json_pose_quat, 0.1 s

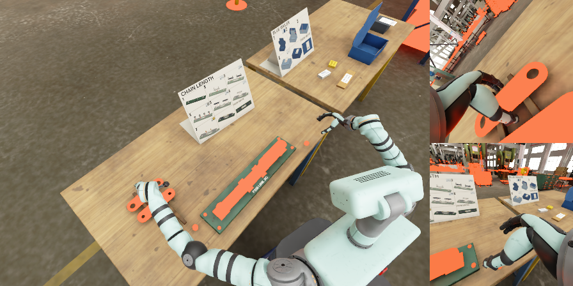R 468 -353 1051, 37 53 -76, 82 -57 0, 67, tips 12 -1 104, 18 79 105, 3 79 105. L 680 469 871, 0 0 -100, -96 -29 0, 62, tips 12 -2 105, 18 -76 106, 4 -77 106. Base. Camera 115 452 1916, 50 -31 -81, -53 -85 0
{"right": {"position": [0.468, -0.353, 1.051], "rotation": [0.158, -0.832, -0.435, -0.305], "gripper": 0.067, "thumb": [0.012, -0.001, 0.104], "index": [0.018, 0.079, 0.105], "middle": [0.003, 0.079, 0.105]}, "left": {"position": [0.680, 0.469, 0.871], "rotation": [0.000, 0.804, -0.595, -0.001], "gripper": 0.062, "thumb": [0.012, -0.002, 0.105], "index": [0.018, -0.076, 0.106], "middle": [0.004, -0.077, 0.106]}, "base": [0.000, 0.000, 0.000]}

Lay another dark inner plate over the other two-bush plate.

{"right": {"gripper": 0.068, "middle": [0.004, 0.079, 0.105]}, "left": {"position": [0.680, 0.469, 0.869]}}
